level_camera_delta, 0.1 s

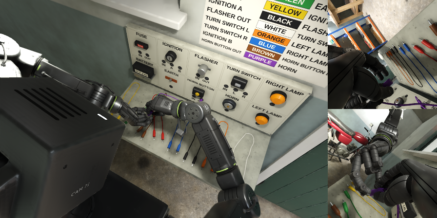R -52 692 430, -43 86 26, -80 -50 33, 4, tips 12 30 104, 20 47 106, 5 47 105, -8 36 47, -18 35 42. L -68 707 426, 82 40 42, -32 -29 90, 21, tips 13 -22 105, 20 -56 105, 5 -56 106, -8 -34 54, -19 -33 48. Base. Camera 868, -1 84 54, 100 1 0

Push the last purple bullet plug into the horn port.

R501500500500500500496t501510497i499493497m500495497r500500500l500500500 L488494494500500500499t500500499i500500500m500500500r500500501l501500500 B500500500
